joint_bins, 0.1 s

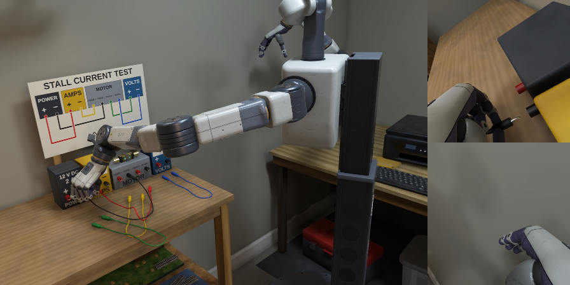R joints -48 83 104 120 99 -106 23, 327 -446 371, 0 0 -100, 100 0 0, 96, tips 15 -12 123, 21 106 124, 4 106 125, -13 107 122, -28 104 102. L joints 81 54 -94 72 52 -75 99, 654 487 36, 8 -6 -99, -34 -94 3, 0, tips 17 -36 105, 19 -55 107, 7 -44 67, -9 -40 59, -21 -39 54. Torso joints 690. Base. Camera -215 1257 614, 43 -83 -35, -90 -44 -6

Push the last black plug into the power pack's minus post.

128 128 128 128 128 128 128 255 128 128 128 128 128 128 128 128 128 128 128 128 128 128 128 128 128 128 128 128 128 128 1 128 128 128 128 128 128 128 128 128 128 128 128 128 128 128 128 128 128 128
